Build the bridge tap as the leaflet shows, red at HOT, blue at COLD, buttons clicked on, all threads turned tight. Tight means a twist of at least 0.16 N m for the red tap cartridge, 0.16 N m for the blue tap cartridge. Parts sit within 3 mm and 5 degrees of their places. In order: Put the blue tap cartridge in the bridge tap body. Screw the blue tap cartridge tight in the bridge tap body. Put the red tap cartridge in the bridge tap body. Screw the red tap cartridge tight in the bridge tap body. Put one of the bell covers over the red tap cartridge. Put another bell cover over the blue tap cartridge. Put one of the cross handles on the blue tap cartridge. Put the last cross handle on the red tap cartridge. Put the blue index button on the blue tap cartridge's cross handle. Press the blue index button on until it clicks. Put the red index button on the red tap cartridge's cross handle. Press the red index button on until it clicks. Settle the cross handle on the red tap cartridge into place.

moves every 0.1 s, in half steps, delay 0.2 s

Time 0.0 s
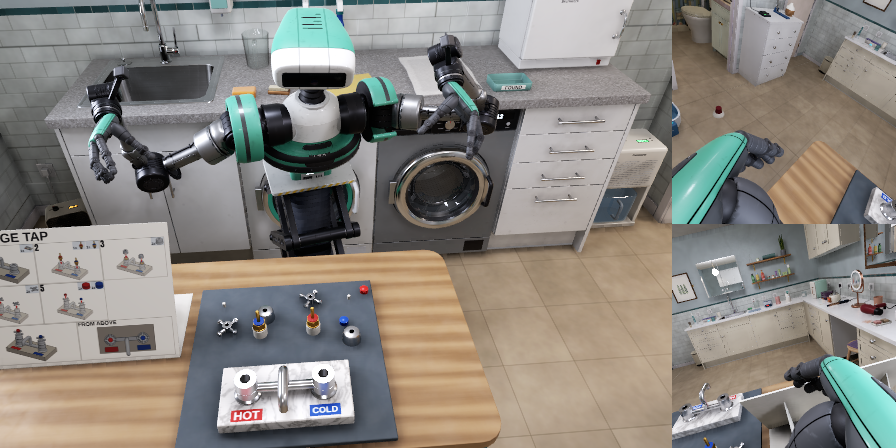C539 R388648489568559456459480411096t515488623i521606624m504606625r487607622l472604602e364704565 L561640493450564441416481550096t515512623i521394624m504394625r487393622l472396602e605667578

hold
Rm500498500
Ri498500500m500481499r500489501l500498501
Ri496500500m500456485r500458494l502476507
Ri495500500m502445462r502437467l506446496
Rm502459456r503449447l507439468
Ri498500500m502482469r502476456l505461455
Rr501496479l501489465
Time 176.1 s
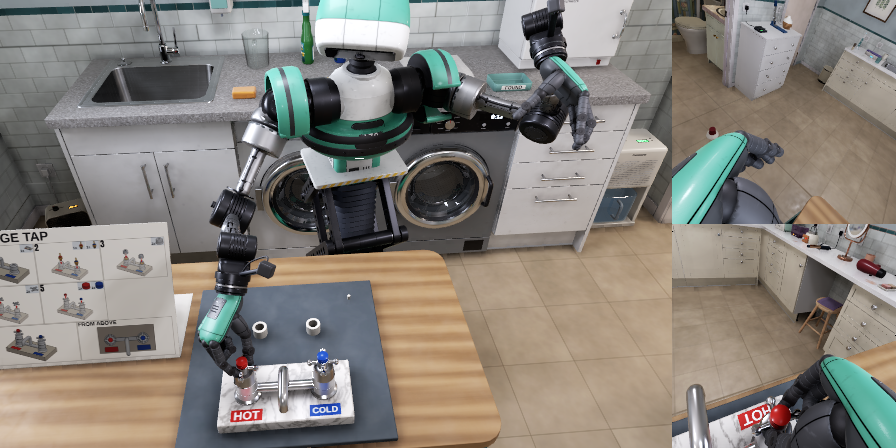C539 R456698390533590474438500422008t516529624i515562625m507544565r490541557l478541552e436691498 L598613456450563441416481551096t515512623i521394624m504394625r487393622l472396602e631648534

hold
hold
R500498500t500505499i501496499
R502496500502498500500t500499500i500499500m500499501r500499500l500499500
Ri500501500
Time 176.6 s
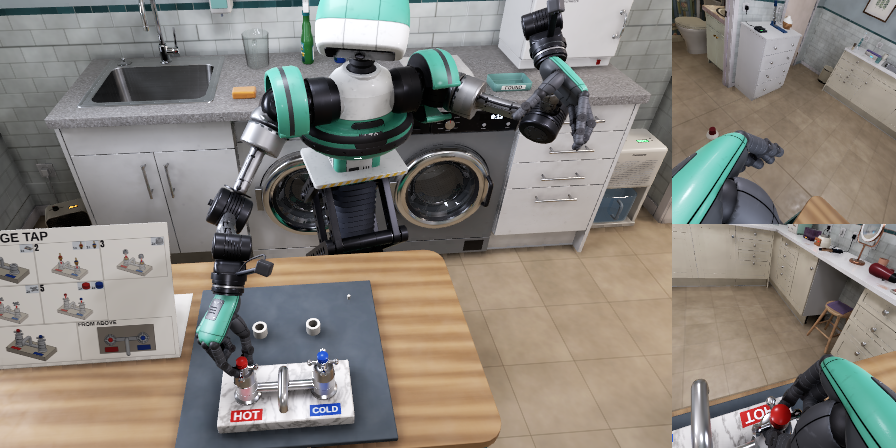C539 R456698391534590475440500420009t515529624i515562625m507545563r490542556l478542551e435690498 L598613456450563441416481551096t515512623i521394624m504394625r487393622l472396602e631648534

R500494500500500500500t500498500i500501500
R500482500t501498500i500502500
R498464502t501497500i500503500
R498440512500498500500t500492500i500509500m500500504r500500503l501500501
R493422527500494500500t499488500i499514500r500499504l501499505
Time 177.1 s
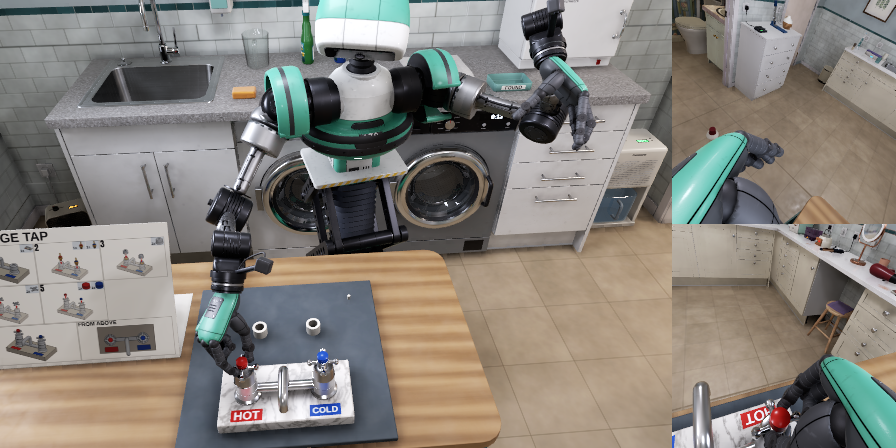C539 R456694391534591475441500419013t516526624i515565626m507544564r490541556l478541551e435689497 L598613456450563441416481551096t515512623i521394624m504394625r487393622l472396602e631648534

R483422555500490500500m500500506r500499507l501499504
R474434582500486498500i500507500m499500506
R471454603500484498500t500498500m499500506r500500504l501498503
R472470607502486500500
R476488594502490500500m500500502r500500502l500499502
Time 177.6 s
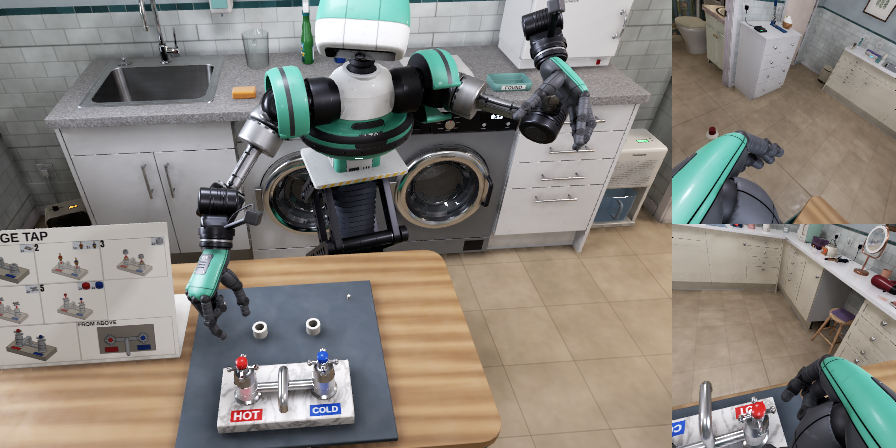C539 R452677407537590478448500414031t515514624i515579626m506544572r490540564l479539556e427688502 L598613456450563441416481551096t515512623i521394624m504394625r487393622l472396602e631648534

R481502573l500500501
R489508542
Rl500501501
hold
Rl500501501
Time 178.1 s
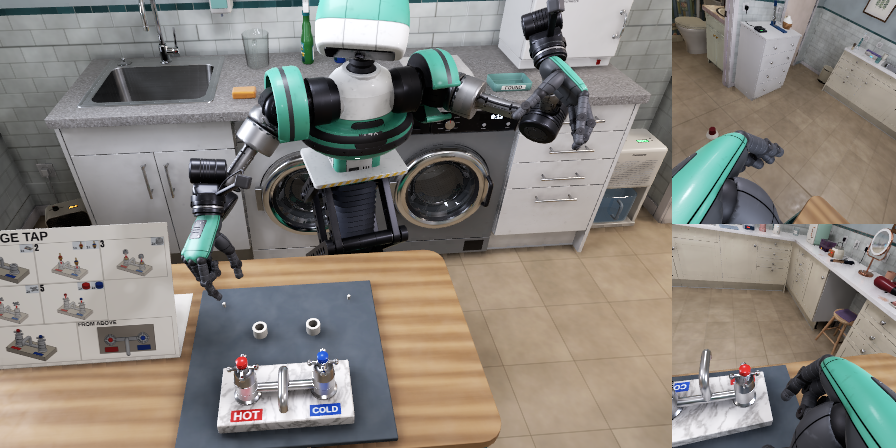C539 R448676423538590479452500412032t515514625i515579626m506543574r491540566l479538558e423693512 L598613456450563441416481551096t515512623i521394624m504394625r487393622l472396602e631648534

hold
hold
hold
hold
hold
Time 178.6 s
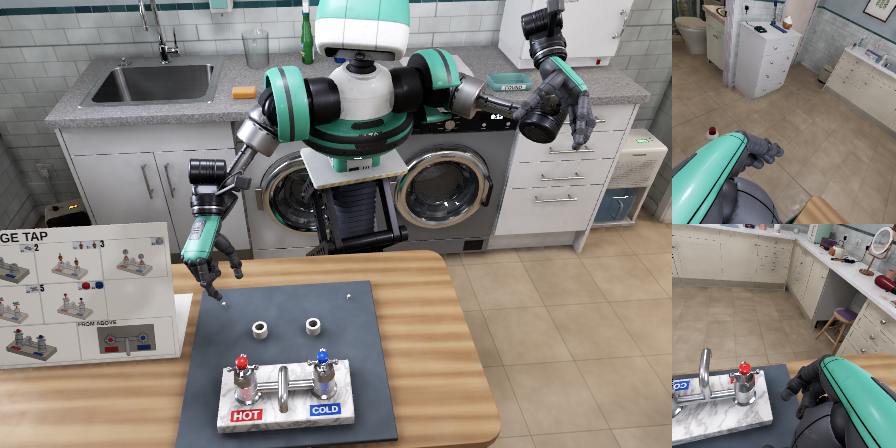C539 R448676422538590480452501412032t515514625i515579626m506543574r491540566l479539559e422693512 L598613456450563441416481551096t515512623i521394624m504394625r487393622l472396602e631648534

hold
hold
hold
hold
hold
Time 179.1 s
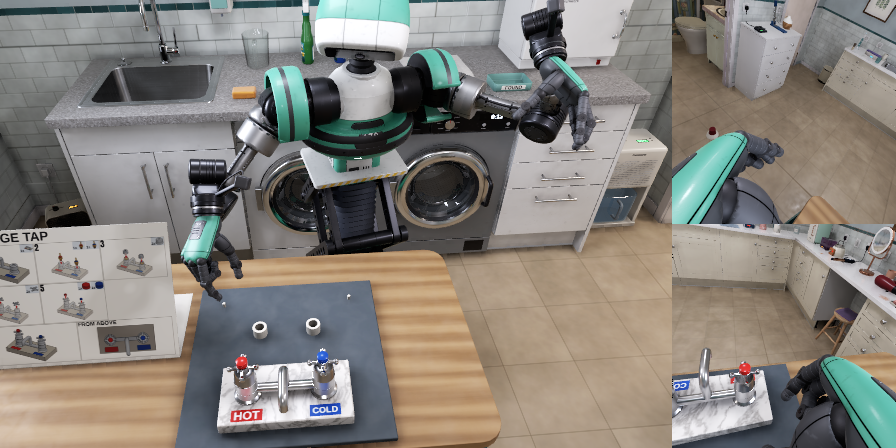C539 R448676422538590480452501412032t515514625i515579626m506543574r491540566l479539559e422693512 L598613456450563441416481551096t515512623i521394624m504394625r487393622l472396602e631648534

done
